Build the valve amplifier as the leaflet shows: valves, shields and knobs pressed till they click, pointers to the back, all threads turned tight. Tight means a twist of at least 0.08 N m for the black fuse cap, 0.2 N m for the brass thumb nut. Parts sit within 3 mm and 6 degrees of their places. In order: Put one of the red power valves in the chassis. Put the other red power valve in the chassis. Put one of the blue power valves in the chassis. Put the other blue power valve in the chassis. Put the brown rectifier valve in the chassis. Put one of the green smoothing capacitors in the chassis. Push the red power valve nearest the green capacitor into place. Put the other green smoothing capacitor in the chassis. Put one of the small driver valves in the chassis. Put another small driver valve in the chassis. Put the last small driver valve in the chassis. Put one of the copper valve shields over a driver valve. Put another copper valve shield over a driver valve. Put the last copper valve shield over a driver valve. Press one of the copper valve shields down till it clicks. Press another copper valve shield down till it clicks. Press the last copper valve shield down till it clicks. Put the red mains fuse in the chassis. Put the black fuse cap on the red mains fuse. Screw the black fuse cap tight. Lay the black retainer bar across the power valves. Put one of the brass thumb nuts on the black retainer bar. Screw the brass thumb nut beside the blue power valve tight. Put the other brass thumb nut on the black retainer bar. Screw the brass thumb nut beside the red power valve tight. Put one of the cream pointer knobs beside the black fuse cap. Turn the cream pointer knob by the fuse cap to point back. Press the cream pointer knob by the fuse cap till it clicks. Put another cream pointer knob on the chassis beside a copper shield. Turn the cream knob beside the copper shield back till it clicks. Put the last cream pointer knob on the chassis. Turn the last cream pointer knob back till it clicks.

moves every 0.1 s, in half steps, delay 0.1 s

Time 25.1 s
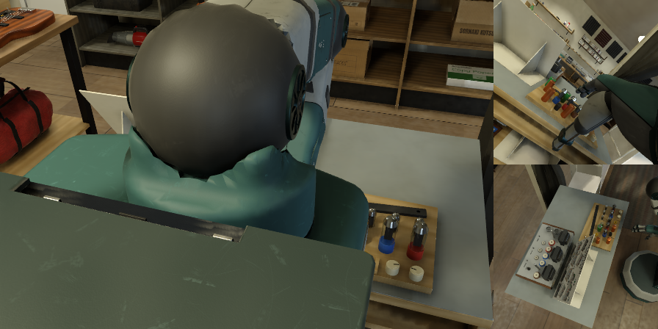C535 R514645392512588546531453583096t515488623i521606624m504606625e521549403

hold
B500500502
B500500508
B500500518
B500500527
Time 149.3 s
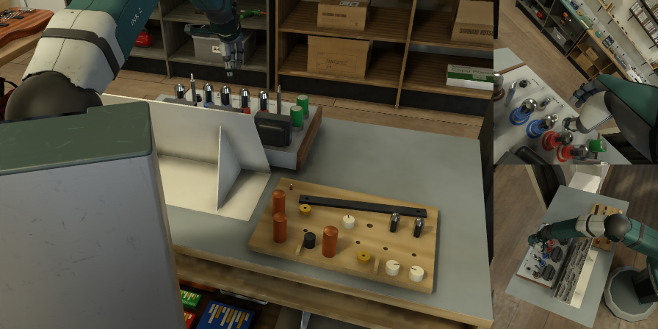C535 R493632555501600501530499595034t515522624i524571625m506571625e464534456

R569488413497516501500
R570496411500516500500
R570500411500516500500
R571504409497516501500
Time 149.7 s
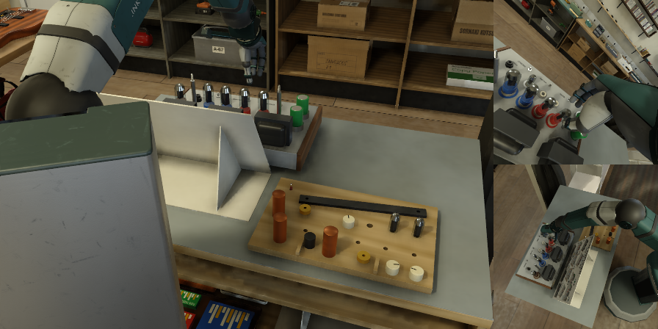C535 R506629537500600501541499591034t515522624i524571625m506571625e470521447

R571508409497518501500
R570514411500518500500
R570516411500518500500
R570516411498518499500
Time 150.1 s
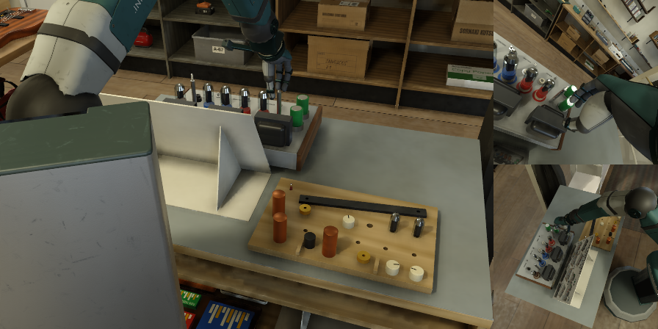C535 R521631518500600501552499585034t515522624i524571625m506571625e476516440

R570518411498518499500
R570520411498520499500
R570520411500520500500
R570520411500520500500
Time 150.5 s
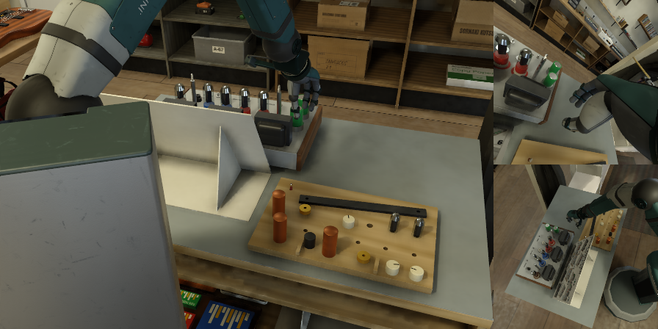C535 R535635499500600500564500577034t515522624i524571625m506571625e483514433

R570520411500520500500
R570522411500522500500
R569524409499522502500
R569524409498520499500
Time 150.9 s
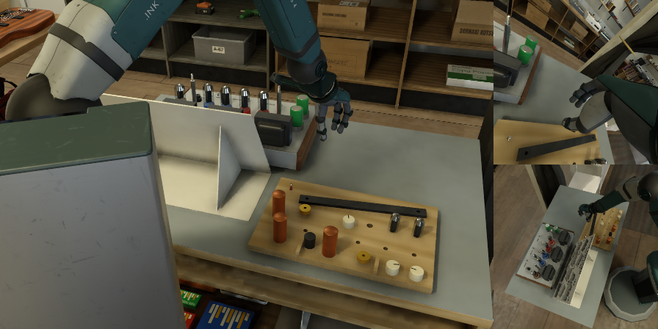C535 R549640481500600501575500566034t515522624i524571625m506571625e491514427

R568522410498520499500
R568524410500522500500
R568526410500522500500
R568528410498520499500
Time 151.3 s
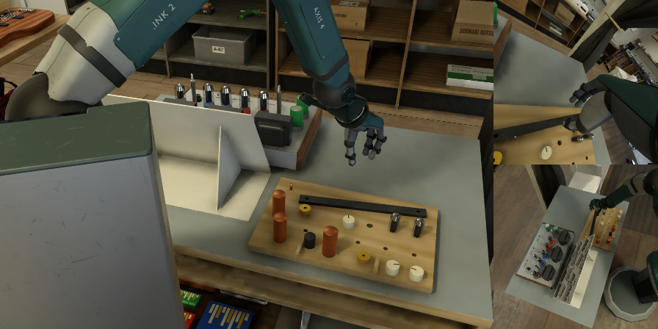C535 R563645463500600500585500553034t515522624i524571625m506571625e500517419

R565530413498518499500
R555534424501518498500
R544536439501514498500
R528536464
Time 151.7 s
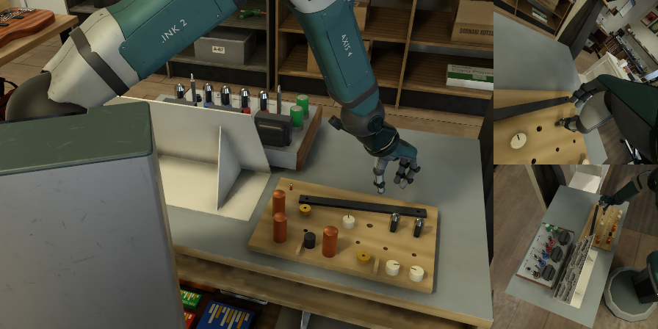C535 R575652446500600500591500541034t515522624i524571625m506571625e508523412

R511534485500502500500
R503522495
R501510498
hold
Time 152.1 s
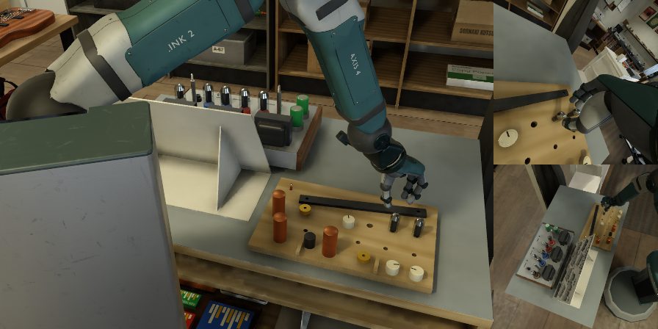C535 R578658443500600500592500539034t515522624i524571625m506571625e512529411

hold
R500500500500500500500
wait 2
R498520499
R498540499
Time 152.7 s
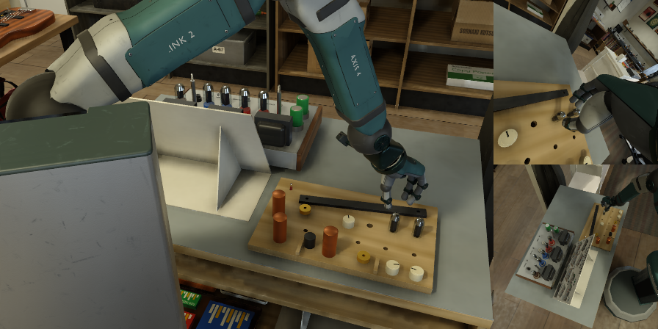C535 R578658443500600500592500539034t515522624i524571625m506571625e512529411

R500552500
R500552500
R500536500
R500516500
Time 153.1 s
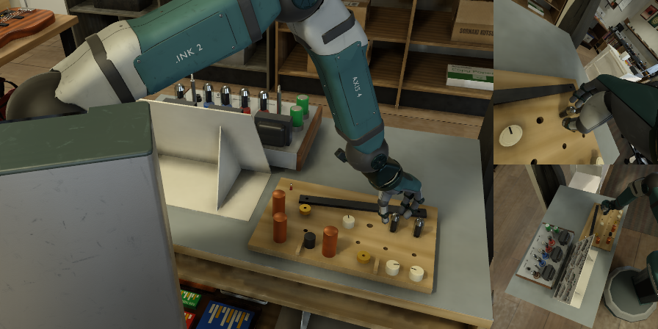C535 R578669443500600500592500539034t515522624i524571625m506571625e515537412

hold
hold
Rt500507500i500494500m500495500
Rt500503500i500498500m500499500
Rt501507499i499497500m500498500
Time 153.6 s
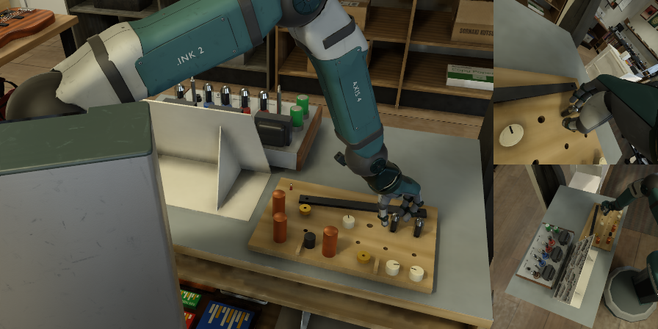C535 R578670443500600500592500539032t515524624i524570625m506570625e516539412

Rt500505500i500495500m500495500
Rt500504500i500495500m500495500
Rt500503500i500495500m500495500
Rt500503500i500496500m500495500
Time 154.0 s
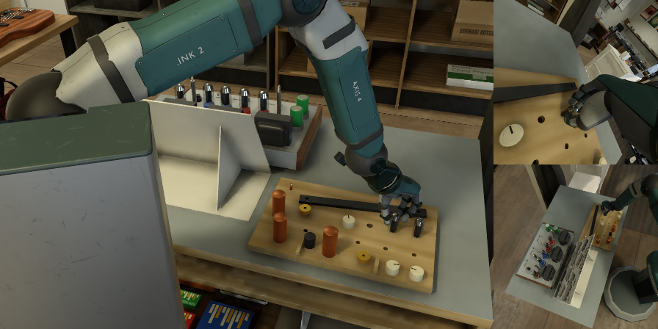C535 R578670443500600500592500539020t515530624i524564625m506565625e516539412

Rt500501500i500499500m500499500
Rt500504499i499498499m500499499
Rt500507498i499497499m500499499
Rm500498499
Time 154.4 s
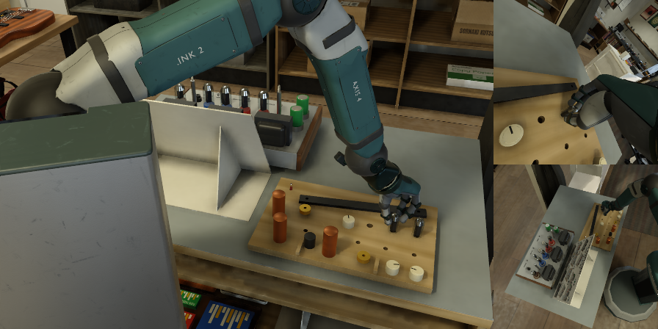C535 R578670443500600500592500539016t515531624i524562626m506563625e516539412

Rt501507498i500495499m500496499
hold
hold
R499490502
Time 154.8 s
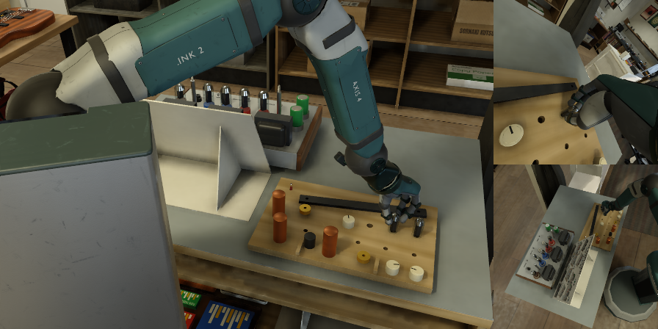C535 R578670443500600500592500539014t515533624i524562626m507562625e516539412

R494478508500498500500t501507498
R479468530500492500500t501508498
R462464553500488500500
R451460572500484500500
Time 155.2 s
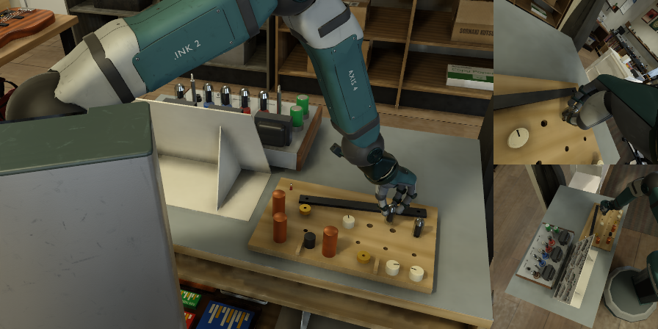C535 R575665447500600500590500543014t515533624i524562626m507562625e514535414

R443458584500480500500
R439458589500480500500
R437460592500480500500t501509497i499495498m499496498
R436460594499478502500t501510497i499494498m499495498
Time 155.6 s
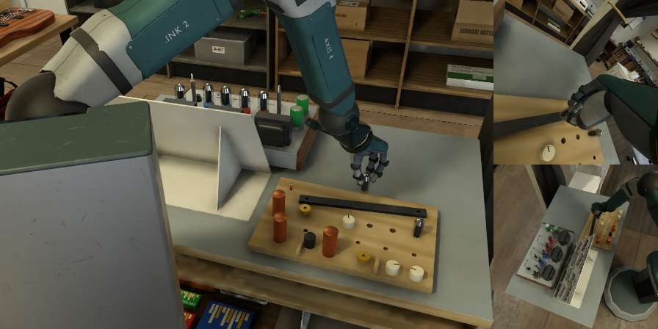C535 R563656465501600500584499555014t515533624i524562626m507562625e506527421

R436460594499478502500
R437462592500480500500m500496499
R436462594502480501500
R436462594502480501500
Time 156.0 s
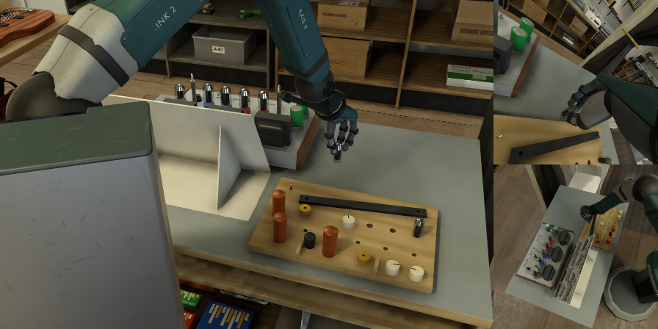C535 R550648484500600500574500567014t515533624i524561625m506562625e497522428

R435462593500480500500
R435462593500480500500
R435462593500480500500
R436464594500482500500
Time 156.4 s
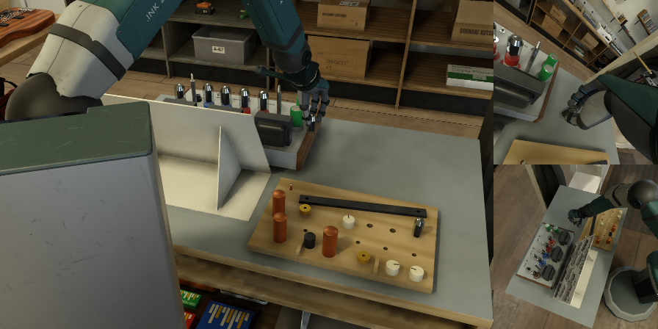C535 R537640503500600500563500578014t515533624i524561625m506562625e487519435

R436464594502482501500
R435468593500482500500
R434470595500482500500
R434474595502484501500
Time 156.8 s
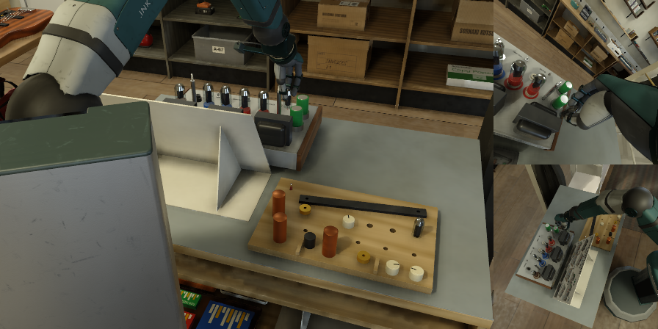C535 R524632523500600499552500586014t515533624i524561625m506562625e480519441

R434476595502484501500
R432484594500484500500
R431492596500484500500
R433506597500484500500
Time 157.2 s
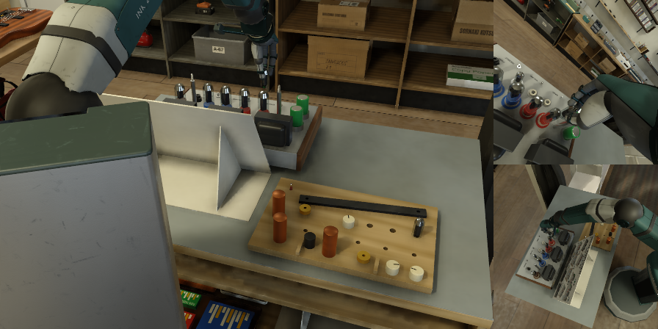C535 R510628543500600499541501591014t515533624i524561625m506562625e473524448

R437522592503486499500
R448550575503488499500
R459572556502492501500
R477572531
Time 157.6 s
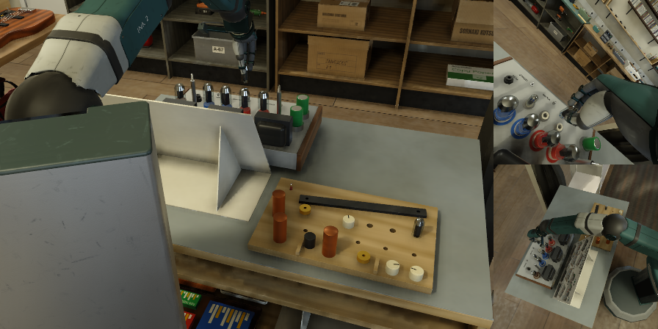C535 R499635560500600499532501595014t515533624i524561625m506562625e468539457

R490558511
R500534500
R501514498
hold
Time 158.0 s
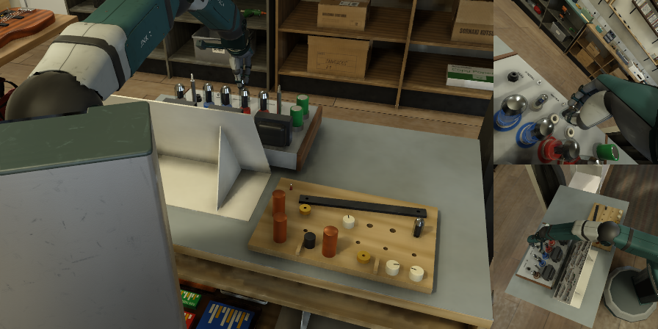C535 R497645563500600500531500595014t515533624i524561625m506562625e467551461

R500502500
hold
hold
hold
R502512501
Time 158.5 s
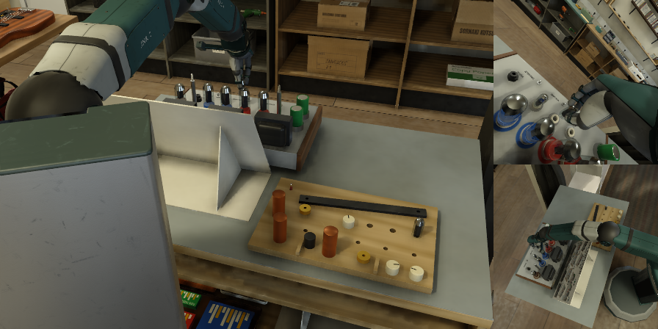C535 R497646563500600500531500595014t515533624i524561625m506562625e467551461

R503528499
R503536499
R500536500
R500528500
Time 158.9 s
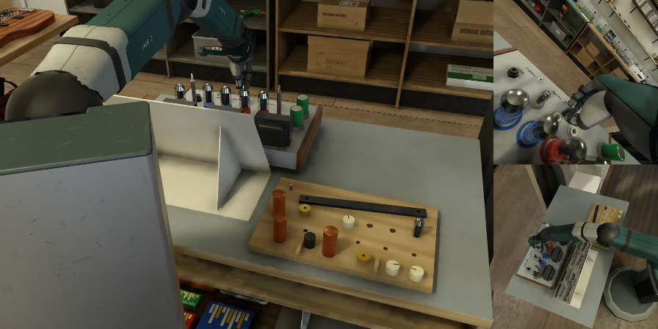C535 R497651563500600500531500595014t515533624i524561625m506562625e468555461

R498522499
R500512500
hold
hold
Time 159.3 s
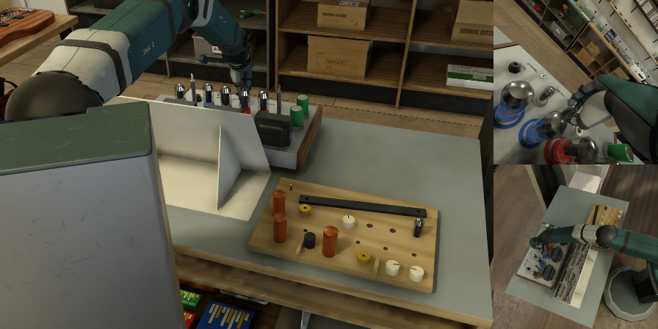C535 R497655563500600500531500595014t515533624i524561625m506562625e468559462

hold
R500514500t502517494i498489496m500492496
R500524500t503529488i497484494m500486493
R499530497t504532485i496482493m499484492
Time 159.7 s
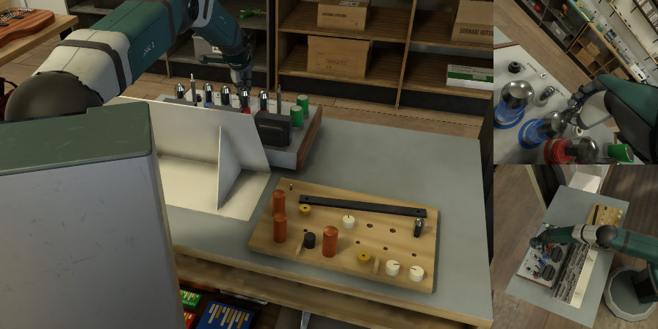C535 R497655563500600501531500595013t515533624i524561625m506561625e468559462

R499534497t504532485m499485493
hold
Rt504532485
hold
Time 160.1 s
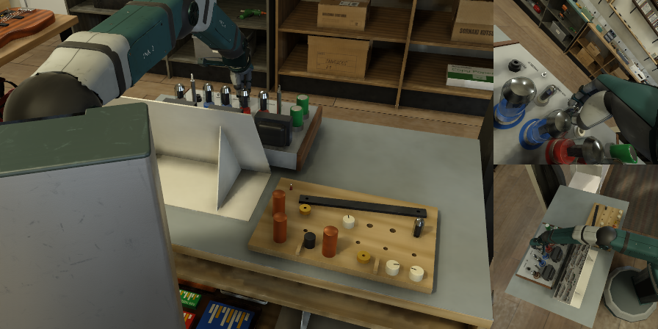C535 R497657563500600501531499595012t515534623i524560625m506561624e468561462

hold
R501518498
R501510498
R501504498
R501496498i497483493
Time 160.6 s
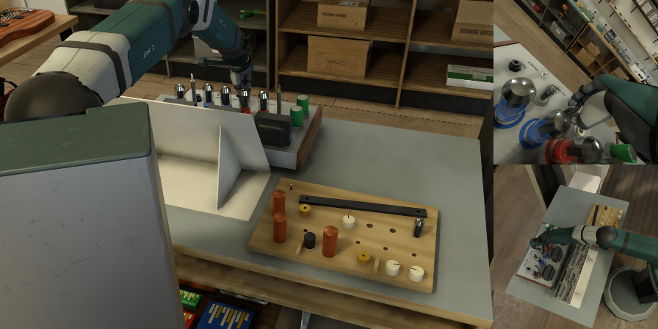C535 R497657563500600501531499595012t515534623i524561625m507561624e468560462

Rt504531486i497484494
hold
Rt504529487i498484494m499486493
hold
Rt503522492i498488496m499489496
Rt500508498i498496499m500496499
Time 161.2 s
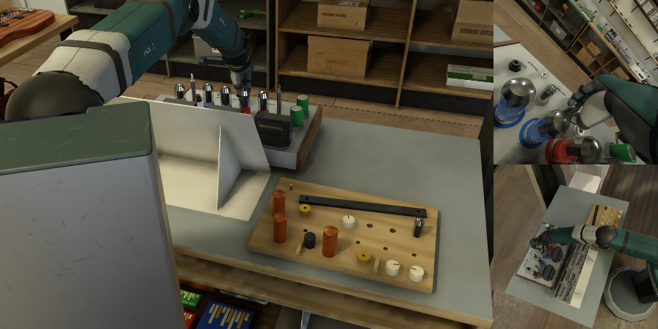C535 R497656563500600500531500595012t515534624i525561625m507561625e468560462

Rt499499500i499501500m500501500
Rt500497500i499503500m500503500
Rt500496500i499505500m500505500
Rt500494500i499506500m500506500
Ri500504500m500503500
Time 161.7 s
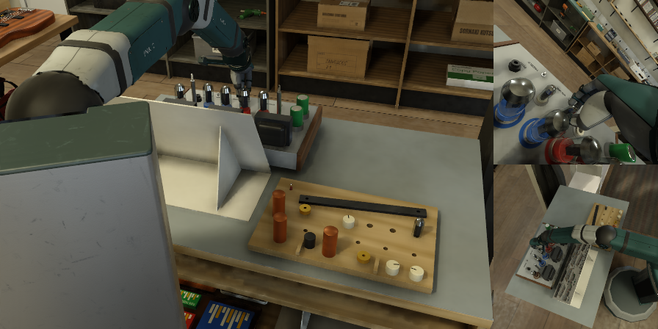C535 R497656563500600500531500595019t515531624i524565626m506565625e468559462

Rt500497500i500501500
hold
hold
R500482500
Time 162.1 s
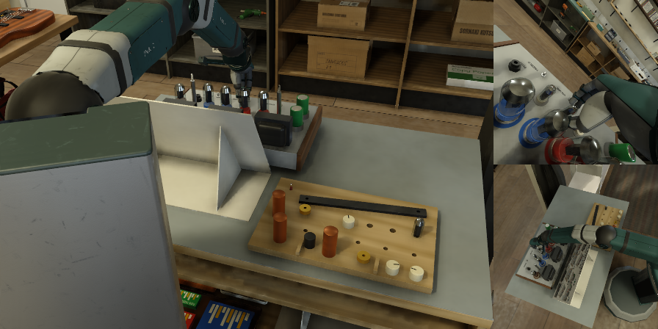C535 R497656563500600500531500595027t515526624i523568626m507568625e468559462

R501460498t500496500i501504500m500504500
R506428492
R514408480500502500500i500503500
R531410457500506500500
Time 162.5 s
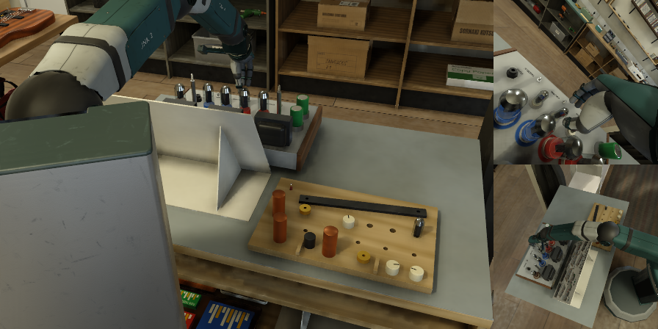C535 R498645562500600500531500595033t515523624i524571626m507571625e468552461

R547426436500510500500
R559446420497514501500
R566466411497516501500
R569482409497516501500
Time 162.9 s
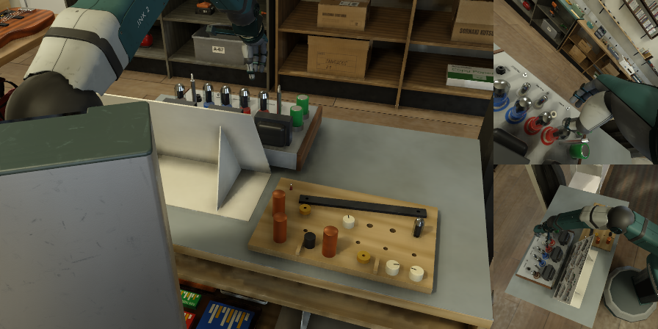C535 R508631548500600501539499592034t515522624i524571626m507572625e471532453

R572492408498516499500
R573500406498518499500
R573504406500518500500
R573508406498518499500
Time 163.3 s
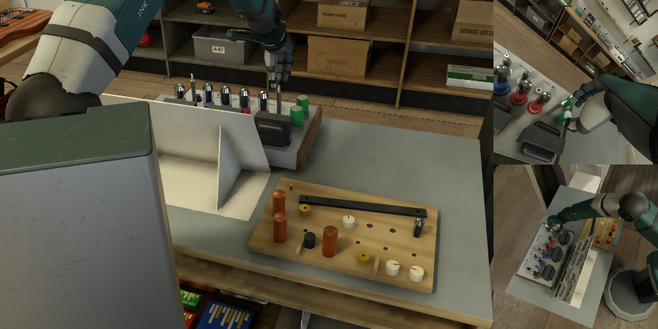C535 R522629528500600501550499586034t515522624i524571626m507572625e477521444

R573512404497518501500
R573516406497520501500
R573516406500520500500
R573518406500520500500
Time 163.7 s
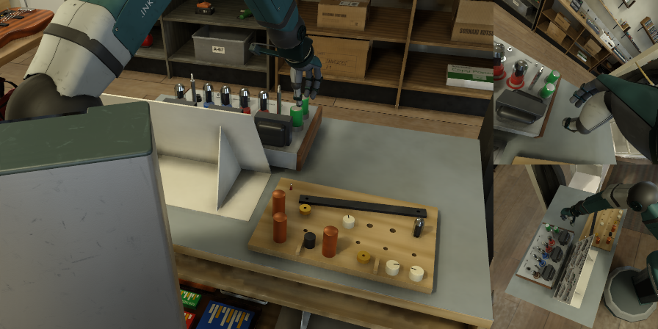C535 R537632509500600500562500579034t515522624i524571626m507572625e483517436

R573520406500520500500
R572522408500520500500
R570522407500520500500
R571522405500520500500
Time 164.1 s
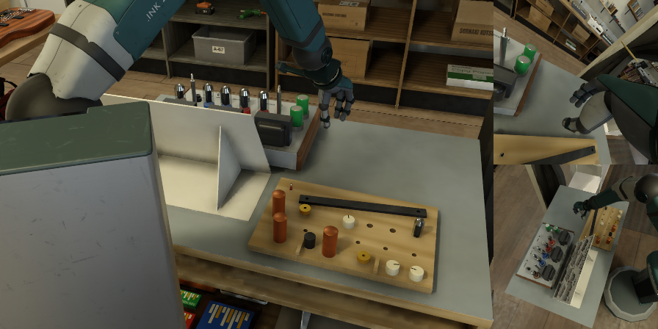C535 R552636489500600500573500568034t515522624i524571626m507572625e491516429

R571524405498520499500
R571524405500522500500
R571524405500522500500
R570526407500520500500
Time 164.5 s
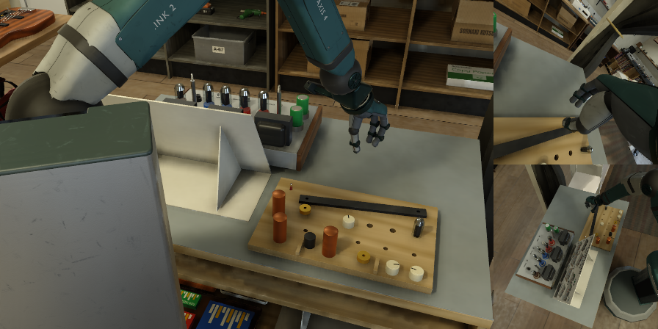C535 R566641470500600501583500556034t515522624i523571626m507572625e499518421

R570528407498520499500
R571528405500520500500
R567530408500520500500
R560534418500518500500
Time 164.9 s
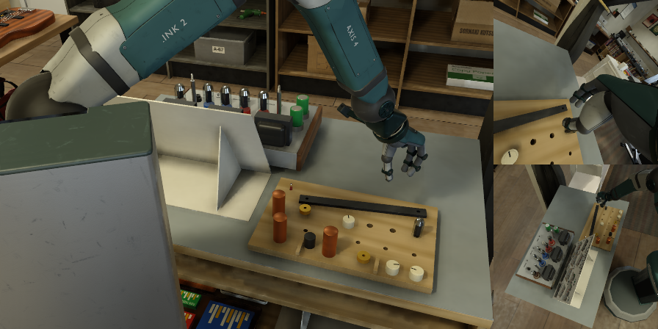C535 R581647451500600500591500542034t515522624i523571626m507572625e508523413

R550538431501514498500
R529540456499508497500
R511536481
R503522493
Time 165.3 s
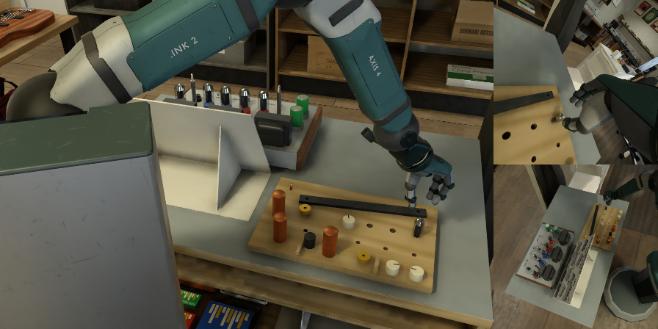C535 R589656439500600500594500534034t515522624i523571626m507572625e514531408

R502510496
R501504498
hold
hold
